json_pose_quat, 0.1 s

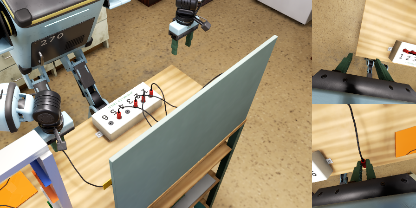R 478 -244 78, -8 0 -100, 6 -100 0, 13. L 420 323 157, 0 -1 -100, 8 -100 1, 66. Camera 1106 -398 981, -48 43 -76, 63 78 4
{"right": {"position": [0.478, -0.244, 0.078], "rotation": [0.001, -0.999, -0.028, 0.042], "gripper": 0.013}, "left": {"position": [0.420, 0.323, 0.157], "rotation": [0.006, 0.999, 0.041, 0.001], "gripper": 0.066}}

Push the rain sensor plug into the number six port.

{"right": {"position": [0.477, -0.220, 0.092], "rotation": [0.006, -0.999, -0.028, -0.041], "gripper": 0.000}}
